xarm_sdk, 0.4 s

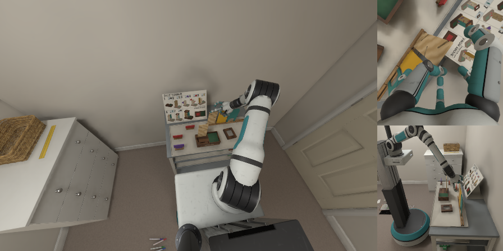R 695 -188 233, 39 46 -80, 92 -20 34, 61, tips 0 11 131, 76 -25 146, 31 42 147, -31 43 147, -76 -25 147. Base. Camera 15 174 1050, 57 -9 -82, -15 -99 0
arm.set_servo_cartesian([695.3, -188.3, 232.8, 157.1, -29.9, 89.8])
arm.set_gripper_position(330)
arm.move_thumb(0.0, 11.3, 131.5)
arm.move_index(75.7, -24.9, 146.4)
arm.move_middle(30.8, 42.4, 146.9)
arm.move_ring(-30.6, 42.6, 147.2)
arm.move_little(-75.9, -24.9, 146.5)
base.move(0.0, 0.0, 0.0)

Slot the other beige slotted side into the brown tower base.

arm.set_servo_cartesian([695.8, -162.5, 188.8, 157.0, -29.9, 89.9])
arm.set_gripper_position(331)
arm.move_thumb(0.0, 11.1, 131.5)
arm.move_index(76.2, -24.8, 146.4)
arm.move_middle(30.9, 42.4, 146.8)
arm.move_ring(-30.7, 42.6, 147.1)
arm.move_little(-76.4, -24.8, 146.3)
